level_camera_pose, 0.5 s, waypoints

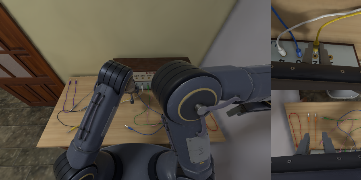R 389 391 190, -1 99 10, -99 0 -10, 29. L -34 703 530, -2 87 50, -100 0 -3, 12. Base. Head 0 52. Camera 774, 0 79 61, 100 0 0
R597598297499599510401500490029 L491676383498587550400500497012 B500500500 E500500

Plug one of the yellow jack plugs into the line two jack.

L491676383498587550400500497000
